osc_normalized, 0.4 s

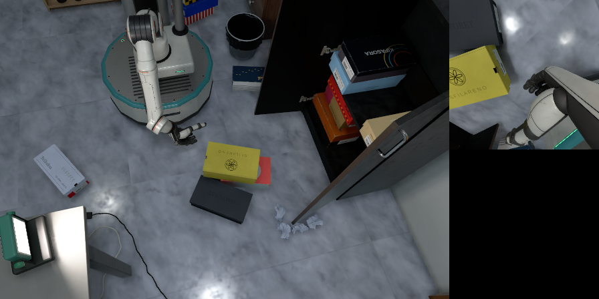R 492 135 241, -22 90 -37, 3 -38 -93, 123, tips 22 -6 177, 30 139 178, 6 139 178, -18 140 172, -39 138 150. Base. Camera 1299 9 1747, -41 14 -90, 24 97 5

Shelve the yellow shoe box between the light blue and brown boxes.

[0.116, -0.045, -0.176, 0.293, 0.029, -0.334, -0.81, 0.000, 0.000, 0.000, 0.000, 0.000, 0.000, 0.000, 0.000, 0.000, 0.000, 0.000, 0.000, 0.000, 0.000, 0.000, 0.000, 0.000, 0.000]
